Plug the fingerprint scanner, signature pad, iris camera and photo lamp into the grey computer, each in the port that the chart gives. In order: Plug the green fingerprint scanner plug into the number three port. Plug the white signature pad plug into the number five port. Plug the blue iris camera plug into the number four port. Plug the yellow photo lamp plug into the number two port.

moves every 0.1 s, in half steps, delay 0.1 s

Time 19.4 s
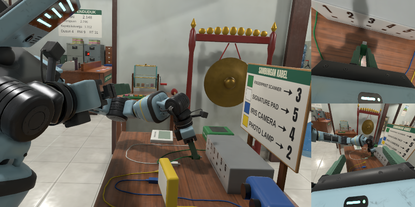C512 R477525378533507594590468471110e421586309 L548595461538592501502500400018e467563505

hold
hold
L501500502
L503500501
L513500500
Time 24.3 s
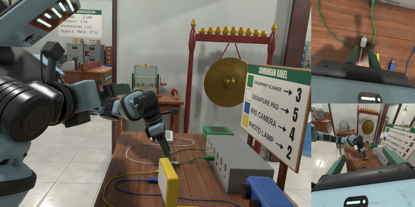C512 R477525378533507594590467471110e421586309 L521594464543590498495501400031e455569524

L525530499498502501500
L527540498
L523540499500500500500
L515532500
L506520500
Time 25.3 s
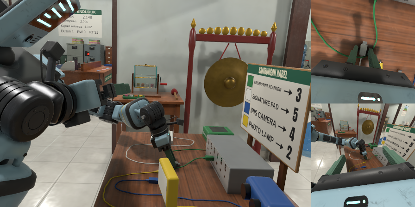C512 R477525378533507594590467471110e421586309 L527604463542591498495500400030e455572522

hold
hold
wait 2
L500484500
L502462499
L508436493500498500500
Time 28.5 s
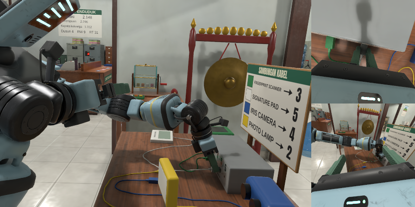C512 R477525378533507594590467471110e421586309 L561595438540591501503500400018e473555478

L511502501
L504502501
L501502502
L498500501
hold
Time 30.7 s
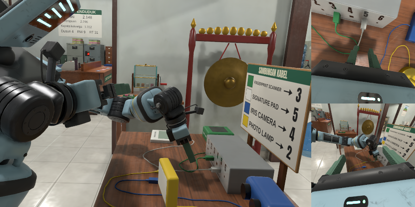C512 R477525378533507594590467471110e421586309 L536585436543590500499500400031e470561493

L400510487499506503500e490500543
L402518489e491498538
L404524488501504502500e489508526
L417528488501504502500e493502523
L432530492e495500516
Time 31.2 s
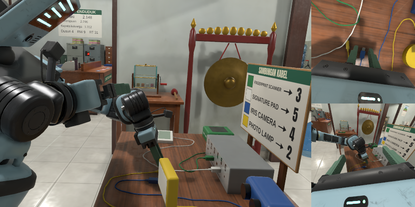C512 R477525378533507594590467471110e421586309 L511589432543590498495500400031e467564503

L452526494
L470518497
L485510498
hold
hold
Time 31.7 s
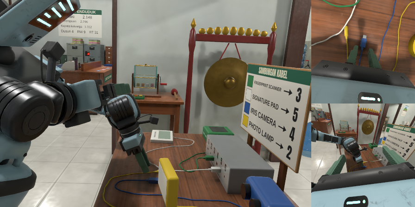C512 R477525378533507594590467471110e421586309 L502594431542591498495500400031e466565506

hold
L512514498
L523528499
L525540500
L521540500
L513532500
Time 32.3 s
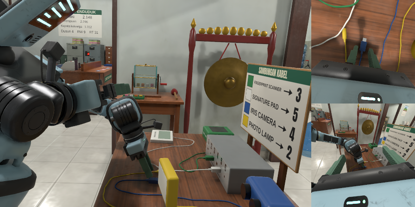C512 R477525378533507594590468471110e421586309 L505599431542591498495500400031e465567505

L508520500
L502510499
hold
L500500500
L500500500501500502469
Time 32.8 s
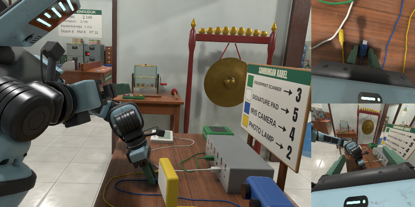C512 R477525378533507594590467471110e421586309 L507604431542591498495500400031e464569505

hold
hold
hold
hold
hold
L502482499
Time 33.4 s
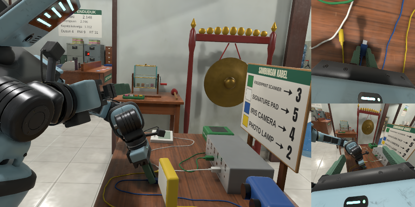C512 R477525378533507594590467471110e421586309 L507604431541591498495500400018e464569505

L503460501
L510440505500498500500
L524434511
L555452523500496500500
L585478536500496500500
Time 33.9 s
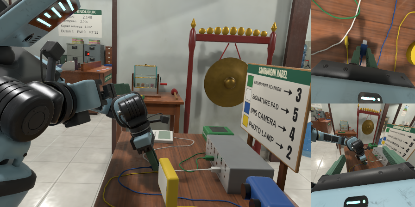C512 R477525378533507594590467471110e421586309 L511592433541591498496500400018e467563504

L598494547499494498500
L597500549499494498500
L597504549
L596508547499496498500
L585518536
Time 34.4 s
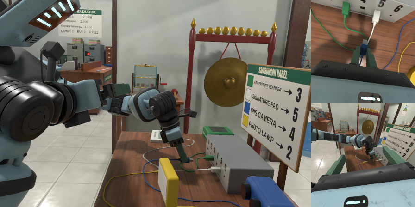C512 R477525378533507594590467471110e421586309 L537591445541591500500500400018e468558505

L570524524501498497500
L550524512
L533520504
L515512500
hold
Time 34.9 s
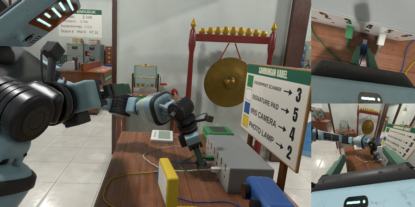C512 R477525378533507594590467471110e421586309 L551596450541591501502500400018e470557499

hold
L500500500
L504500499
L515500500
L525498500500498500500
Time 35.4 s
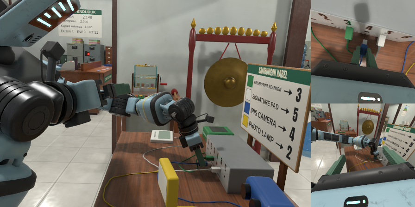C512 R477525378533507594590467471110e421586309 L552596450542591501502500400018e470557499

L525498500
L521498500
L516500499
L515500500
L515500500
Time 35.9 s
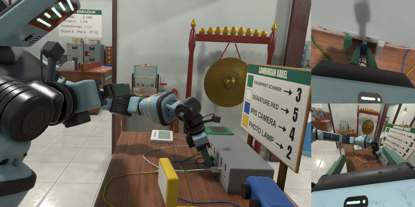C512 R477525378533507594590467471110e421586309 L558596450541591501503500400018e472555493

L517500501
L521500502
L523500501
L521500502
hold
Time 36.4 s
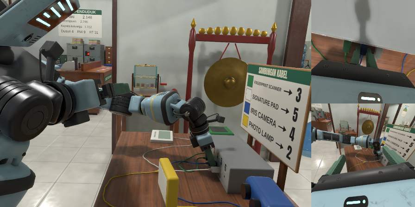C512 R477525378533507594590467471110e421586309 L560596450540592501502500400018e473553489

L509500501
L504500501
L500500500499500496500
L498500501
hold
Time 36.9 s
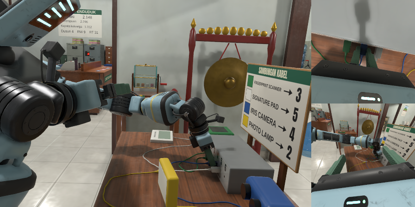C512 R477525378533507594590468471110e421586309 L560596450541591501502500400018e473554490

L497500499
hold
hold
L497500499501500502513
hold
L498500501500500500500
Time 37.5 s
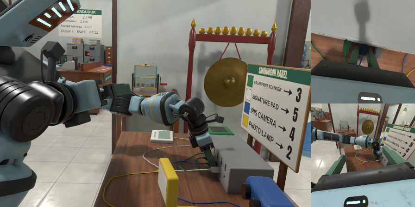C512 R477525378533507594590467471110e421586309 L560596450541591501502500400030e473554490

hold
hold
hold
L497480499
L489462499
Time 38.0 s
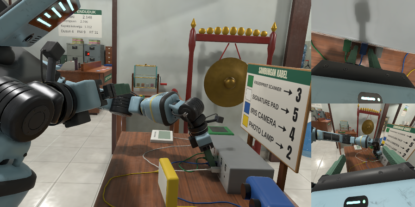C512 R477525378533507594590468471110e421586309 L560596450541591501502500400031e473554491

L468454497500498500500
L442460497501496502494
L419474496499492503500
L404488494499490504500
L395500493499490504500
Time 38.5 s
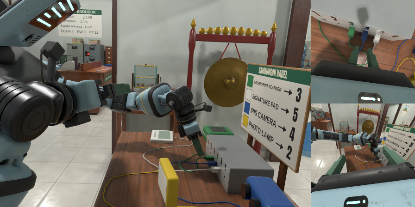C512 R477525378533507594590467471110e421586309 L546586449541591502507500400025e471553499

L395506491499490504500
L395516493500490506500
L400522494500490506500
L412528494501492504500
L429530495501494502500
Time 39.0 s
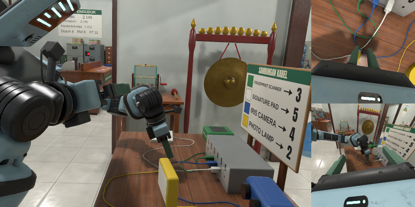C512 R477525378533507594590467471110e421586309 L519589447538592505515499401025e466560510

L451528497
L470522497
L485512498
hold
hold
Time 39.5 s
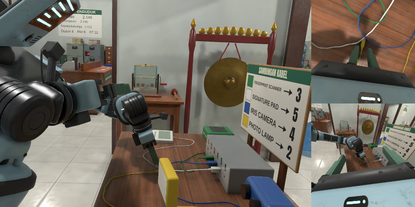C512 R477525378533507594590468471110e421586309 L509594446538592506517500401025e463564512

hold
L500518500501500502500e499500504
L503538501
L508546504
L511544503
L518528503
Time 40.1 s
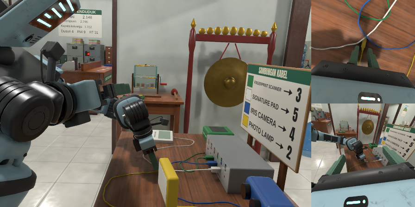C512 R477525378533507594590468471110e421586309 L510601446536593507517500401025e463566513

L520512504
L514502504
L504500501
hold
L500500500500498500475
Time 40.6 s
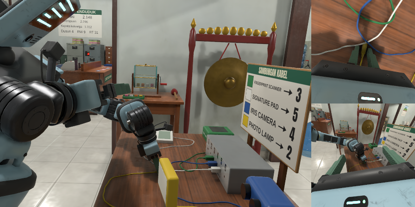C512 R477525378533507594590467471110e421586309 L513605447536593507517500401025e462567513

hold
hold
hold
hold
hold
L484496497
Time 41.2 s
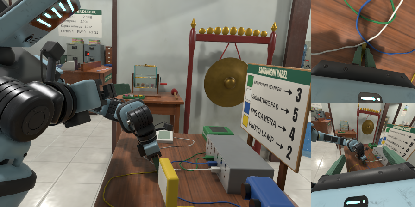C512 R477525378533507594590467471110e421586309 L513604447536593507518500402011e462567513

L469488493
L469464493500502500500
L482440497
L518436509500506500500
L551450524500508500500
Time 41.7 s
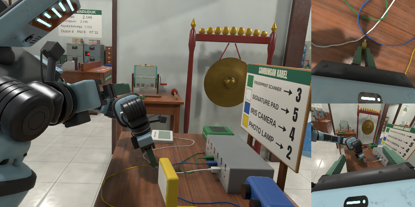C512 R477525378533507594590467471110e421586309 L508595446537593506517500401011e463565513

L574472542500508500500
L582490554500508500500
L581500565500510500500
L578502568499510498500
L580506567499508498500
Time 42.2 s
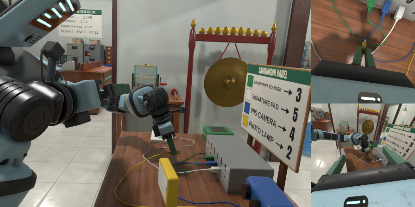C512 R477525378533507594590468471110e421586309 L528590460536593503508500400011e463559517

L580510561499508498500
L571518547499506498500
L562524531499504498500
L545524515
L529518506
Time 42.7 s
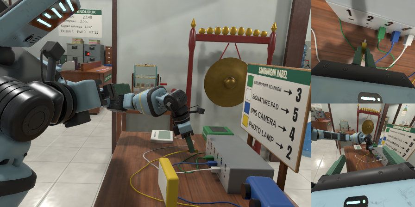C512 R477525378533507594590467471110e421586309 L547595473537593500503499400011e464557517

L513510500
L504504501
hold
hold
L510500499
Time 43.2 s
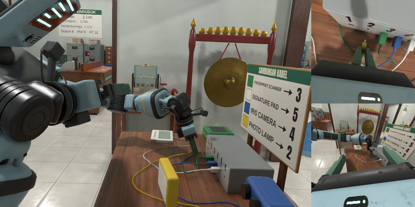C512 R477525378533507594590467471110e421586309 L549596473538593501503500400011e465557514

L521498500
L525498500
L525500500502500499500
L521500500
L515498500
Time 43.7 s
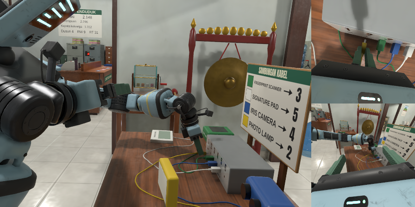C512 R477525378533507594590467471110e421586309 L555596473537593501503500400011e467556510

L513500500500500500500
L515500500
L515500500
L517500501
L520500502
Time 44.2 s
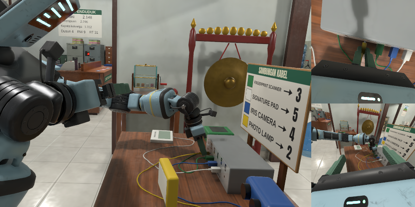C512 R477525378533507594590467471110e421586309 L558596473536593501502500400011e469555506

L521500502
L520500502
hold
L509500501
L504500501
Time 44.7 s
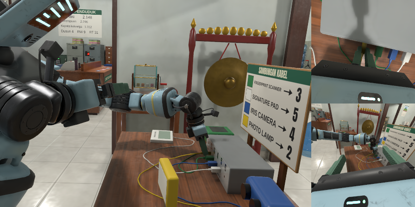C512 R476525378533507594590467471110e421586309 L559596473535594501502500400011e470554503

L501500502
L498500501
L498500501
hold
hold
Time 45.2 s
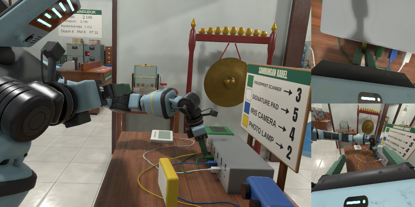C512 R477525378533507594590468471110e421586309 L559596473537593501502500400011e469554506

L498500501500500500513
hold
hold
hold
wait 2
L498480501
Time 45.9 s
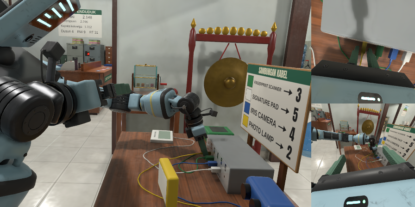C512 R477525378533507594590467471110e421586309 L558596473537593501502500400024e469555506

L494458500
L483438499
L468428499
L448426500
L429434499
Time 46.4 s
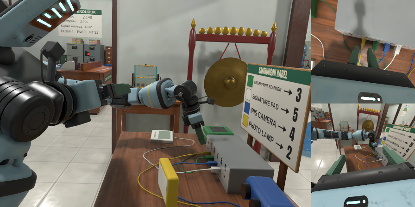C512 R477525378533507594590467471110e421586309 L553582473538593501502500400024e469550510

L422444499
L429454499
L443466499
L458476499
L477488499
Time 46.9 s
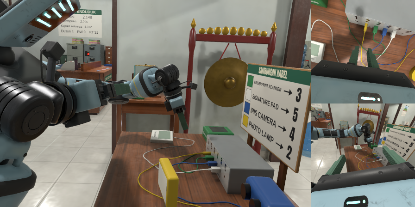C512 R477525378533507594590467471110e421586309 L535569473538592501502500400024e463548521

hold
hold
hold
hold
hold
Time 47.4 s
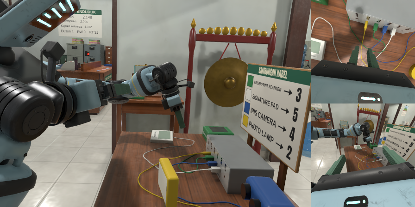C512 R477525378533507594590468471110e421586309 L534569473537593501503500400024e463548522

hold
hold
hold
hold
hold
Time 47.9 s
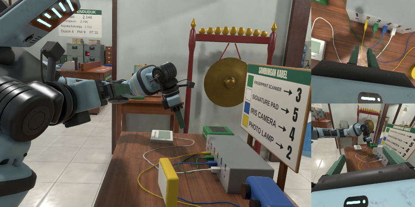C512 R477525378533507594590467471110e421586309 L534569473537593501502500400024e463548522

done
